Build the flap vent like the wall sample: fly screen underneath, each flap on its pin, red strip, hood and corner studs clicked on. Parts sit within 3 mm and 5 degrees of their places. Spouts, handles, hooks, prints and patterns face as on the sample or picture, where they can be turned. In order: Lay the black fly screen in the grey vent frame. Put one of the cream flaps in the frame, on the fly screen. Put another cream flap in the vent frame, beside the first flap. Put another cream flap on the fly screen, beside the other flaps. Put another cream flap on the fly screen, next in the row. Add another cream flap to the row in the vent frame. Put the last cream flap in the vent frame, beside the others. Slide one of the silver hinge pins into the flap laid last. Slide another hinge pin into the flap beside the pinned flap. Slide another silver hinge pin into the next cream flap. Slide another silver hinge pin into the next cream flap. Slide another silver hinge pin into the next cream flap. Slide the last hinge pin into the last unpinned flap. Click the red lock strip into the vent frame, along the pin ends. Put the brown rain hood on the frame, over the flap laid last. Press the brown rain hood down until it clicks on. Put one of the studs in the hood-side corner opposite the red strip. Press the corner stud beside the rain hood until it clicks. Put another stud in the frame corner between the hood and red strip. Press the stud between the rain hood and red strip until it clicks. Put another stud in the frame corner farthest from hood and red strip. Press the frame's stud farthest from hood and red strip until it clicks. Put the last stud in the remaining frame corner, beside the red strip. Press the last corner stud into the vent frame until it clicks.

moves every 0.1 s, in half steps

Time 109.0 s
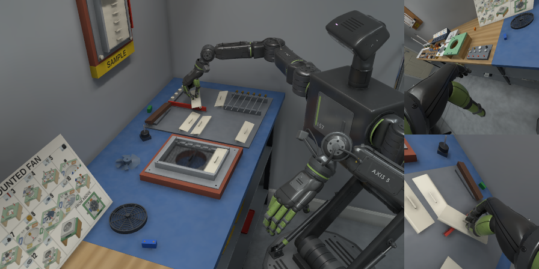C534 R489716649515599502401515496000t515539624i523553626m506554625r490542557l478542552e580658641 L552678415501600500592499540096t515512623i521394624m504394625r487393622l472396602e636653384

R513492410499440506500r500501499e510506501
R513490410499440506500e507510500
R513490410496440505500e500506500
R513492410496440505500e492504498
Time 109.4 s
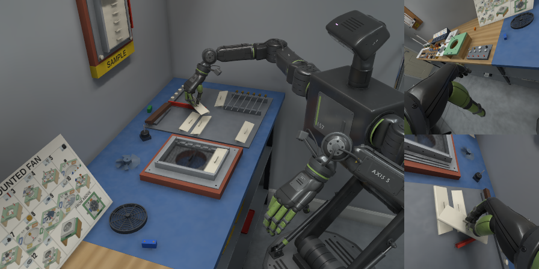C534 R491714627507599508415510448000t515539624i523553626m506554625r490542556l478542551e582659641 L552678415501600500592499540096t515512623i521394624m504394625r487393622l472396602e636653384

R513492410496442505500
R513490410496442505500
R514490412495440503500
R512490413495440503500
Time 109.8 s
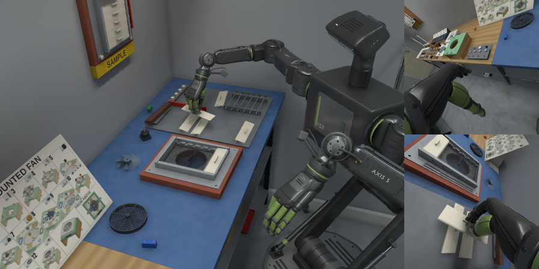C534 R494712608500600507447506416000t515539624i523553626m506554625r490543556l478542551e577659640 L552678415501600500592499540096t515512623i521394624m504394625r487393622l472396602e636653384

R512490413495440503500
R512490413495440503500
R512492413494442502500
R512492413493442500500
